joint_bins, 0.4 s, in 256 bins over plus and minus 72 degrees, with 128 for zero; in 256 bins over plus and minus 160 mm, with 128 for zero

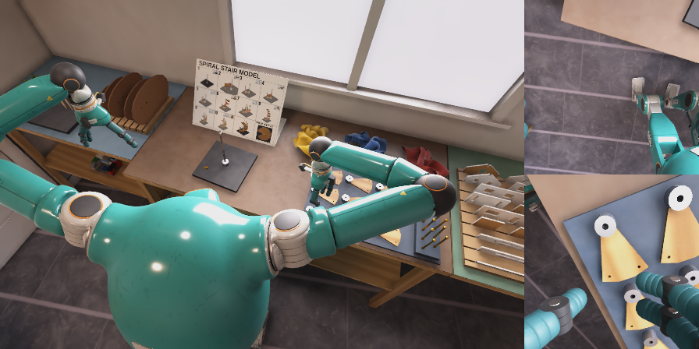R joints 77 96 -75 135 91 -85 88, 296 -353 140, -8 -17 -98, 86 -51 2, 38, tips 0 -28 145, 12 27 146, -12 27 146. L joints 89 100 -50 123 -63 102 -40, 322 332 326, 0 0 -100, 0 -100 0, 126, tips 0 75 145, 12 -74 147, -12 -74 147. Torso joints 477. Base. Camera -224 -193 992, 57 5 -82, 9 -100 0

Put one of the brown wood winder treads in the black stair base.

128 128 128 128 128 128 128 76 128 128 128 128 128 128 128 128 128 128 128 128 128 128 128 128 255 128 128 128 128 128 128 128 128 128 128 134 146 131
